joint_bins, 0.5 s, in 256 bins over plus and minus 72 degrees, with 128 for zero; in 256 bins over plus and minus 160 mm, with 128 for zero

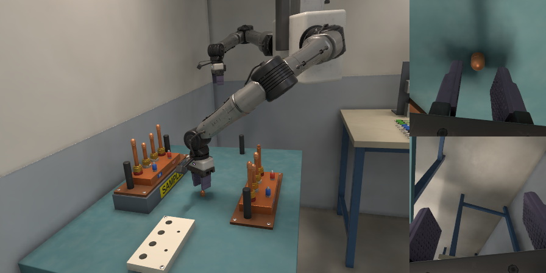R joints 5 102 -13 138 -87 76 -135, 308 -399 323, 0 0 -100, 0 -100 0, 94. L joints 78 38 -118 79 86 -54 -105, 548 282 51, 0 0 -100, 50 -86 0, 34. Torso joints 500. Base. Camera 675 1197 519, -16 -94 -30, -98 19 -8

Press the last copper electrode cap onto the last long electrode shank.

129 128 127 128 128 128 128 255 125 126 128 124 128 130 127 93 128 128 128 128
